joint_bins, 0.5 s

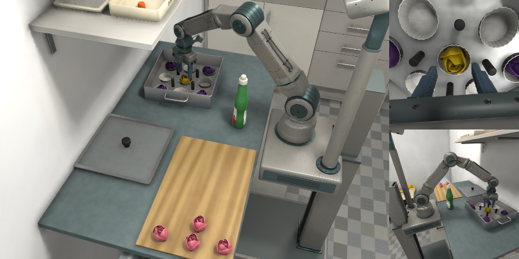R joints 9 36 -16 89 11 56 -89, 588 -197 1046, 1 0 -100, -86 51 -1, 56. Torso joints 598. Base. Camera 157 1192 2118, 19 -68 -70, -96 -26 0

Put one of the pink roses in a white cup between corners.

93 92 130 170 117 120 165 137 128 128 128 128
